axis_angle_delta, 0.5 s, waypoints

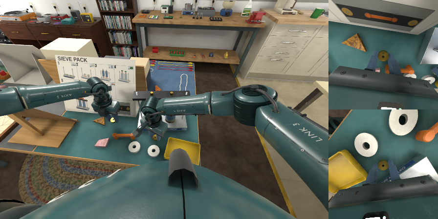R 411 82 826, 0 -1 -100, 42 91 -1, 29. L 471 305 855, 1 0 -100, -10 -99 0, 29. Base. Head 6 49. Camera 107 8 1378, 66 7 -75, 10 -99 0

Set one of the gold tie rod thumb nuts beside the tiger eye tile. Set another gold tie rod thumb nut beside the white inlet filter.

right position: 0.0 0.0 -0.4; rotation: 0.05 -0.01 -1.00 0.5; gripper: 1.9
left position: 0.0 0.2 -3.5; rotation: 0.01 0.01 -1.00 4.3; gripper: 2.1
base: 0.0 0.0 0.0
